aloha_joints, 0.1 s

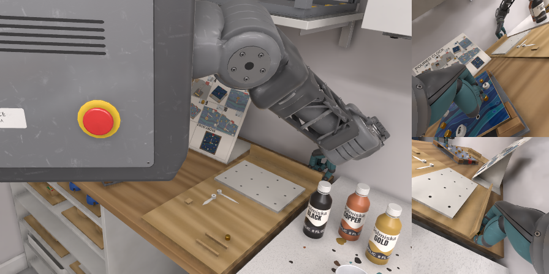R joints 18 50 2 39 87 -77 -88, 434 -627 920, -7 9 -99, 76 65 1, 5, tips 15 32 124, 16 62 126, 6 43 74, -10 40 66. L joints 67 33 -109 89 74 -4 -6, 504 -12 956, 14 -29 -95, -38 87 -32, 0, tips 21 -44 80, 18 -46 124, 7 -44 74, -10 -40 66. Torso joints 621. Base. Camera -470 -133 1522, 89 -12 -45, -11 -99 6
[1.173, 0.577, -1.902, 1.559, 1.285, -0.067, -0.105, 0.00, 0.021, -0.044, 0.080, 0.018, -0.046, 0.124, 0.007, -0.044, 0.074, -0.010, -0.040, 0.066, 0.312, 0.865, 0.041, 0.684, 1.510, -1.337, -1.529, 0.06, 0.015, 0.032, 0.124, 0.016, 0.062, 0.126, 0.006, 0.043, 0.074, -0.010, 0.040, 0.066, 0.621, 0.000, 0.000, 0.000]

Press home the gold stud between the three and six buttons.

[1.172, 0.577, -1.901, 1.559, 1.284, -0.068, -0.105, 0.00, 0.021, -0.044, 0.080, 0.017, -0.048, 0.124, 0.007, -0.044, 0.074, -0.010, -0.040, 0.067, 0.311, 0.866, 0.041, 0.684, 1.510, -1.337, -1.528, 0.00, 0.015, 0.035, 0.124, 0.016, 0.057, 0.126, 0.006, 0.043, 0.074, -0.010, 0.041, 0.065, 0.621, 0.000, 0.000, 0.000]
